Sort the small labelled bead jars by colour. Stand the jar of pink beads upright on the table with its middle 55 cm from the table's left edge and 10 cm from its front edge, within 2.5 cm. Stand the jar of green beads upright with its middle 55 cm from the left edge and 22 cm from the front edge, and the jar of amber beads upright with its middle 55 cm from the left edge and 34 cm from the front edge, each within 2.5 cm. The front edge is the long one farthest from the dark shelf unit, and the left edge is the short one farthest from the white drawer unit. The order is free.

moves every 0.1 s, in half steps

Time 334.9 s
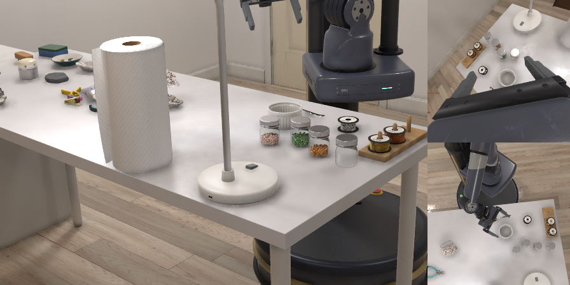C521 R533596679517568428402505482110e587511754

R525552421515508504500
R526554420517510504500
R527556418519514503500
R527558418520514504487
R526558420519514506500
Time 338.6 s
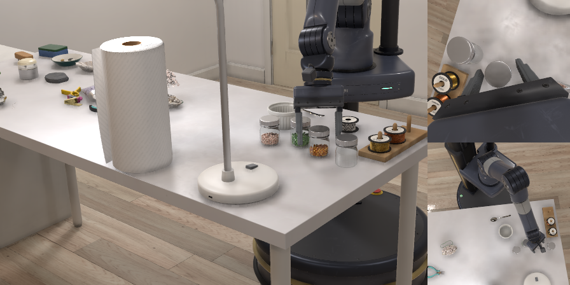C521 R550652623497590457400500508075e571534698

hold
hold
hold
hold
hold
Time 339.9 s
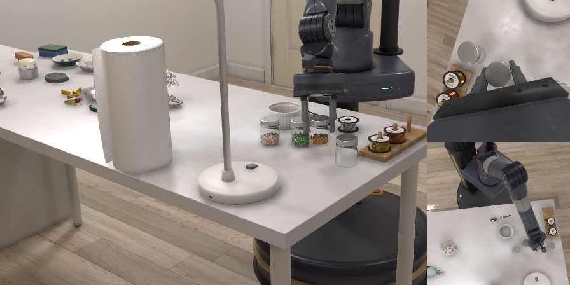C521 R550642623496590457400500509048e572529704

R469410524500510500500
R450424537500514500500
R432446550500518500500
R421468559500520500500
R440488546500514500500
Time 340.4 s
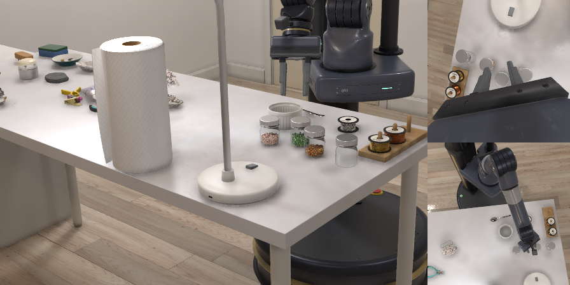C521 R535624634490590458403500523039e572521718

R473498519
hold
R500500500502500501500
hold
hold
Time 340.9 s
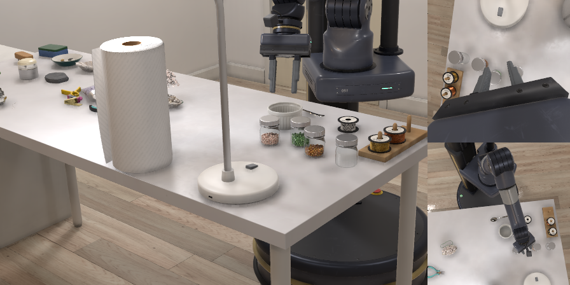C521 R531624636489590459403500525039e571521719

R514502499500498500514
R529506496500494500526
R547516490500488500500
R561524487500482500525
R558534481500482500500
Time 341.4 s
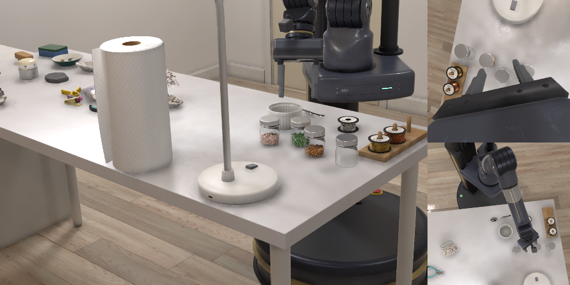C521 R541628634492591458401499517067e573521717

R547542479500484500500
R530540481
R513532485498496499500
R504518493
R498508499
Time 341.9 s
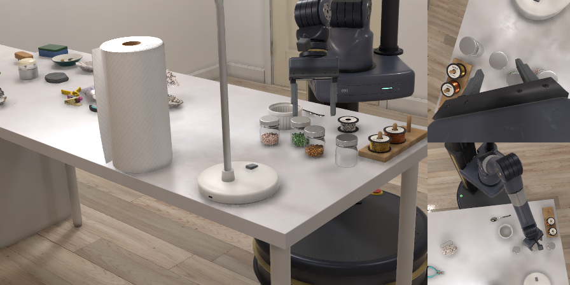C521 R548637629496590458400500509074e573525710

hold
hold
hold
R500518494
R499538483
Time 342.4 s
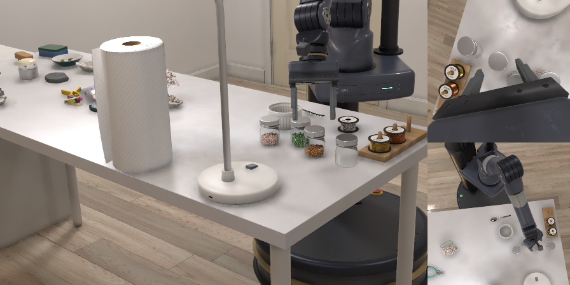C521 R548640628496590458400500509074e572526708

R498550477
R498552477
R498544480500500500500
R499530486
R500512494
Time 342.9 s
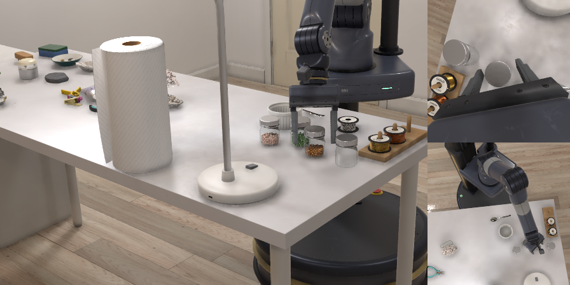C521 R547652623496591458400500509074e569534698

hold
hold
R500500503500500500461
hold
hold
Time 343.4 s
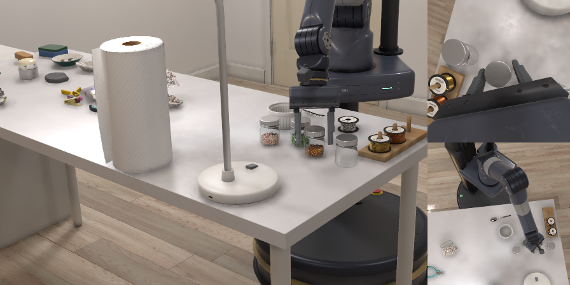C521 R548652623496591458400500509055e569534698

R500498500
hold
hold
hold
hold
R499474502
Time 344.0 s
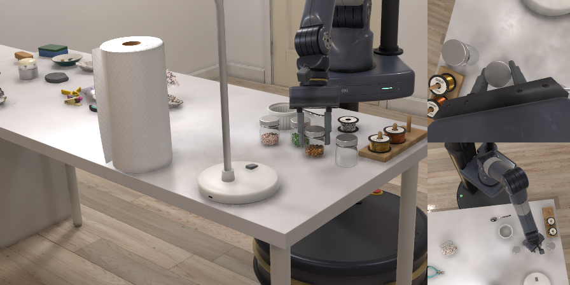C521 R548651623496591458400500509046e569534698

R499446502
R496420505500502500500
R491404508500506500500
R479398516500512500500
R463408529500514500500
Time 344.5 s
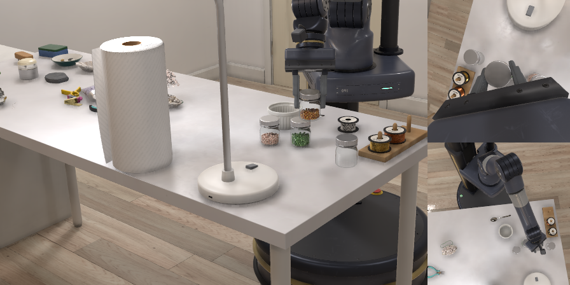C521 R544628625493591458401500515046e573525710

R442432543500516500500
R426456556500520500500
R417480563500522500500
R412496567500522500500
R412508567502522501500
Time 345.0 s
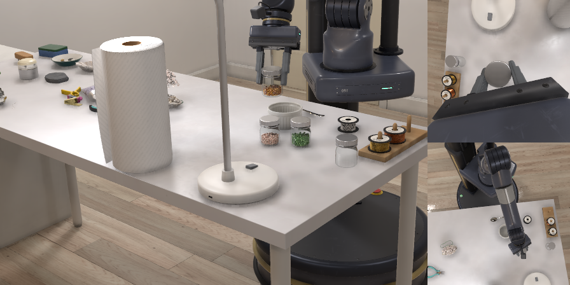C521 R523620642486591460406500534046e570520722

R412514567502524501500
R415520567500524500500
R416526568500524500500
R415530567502524501500
R416532565502524501500
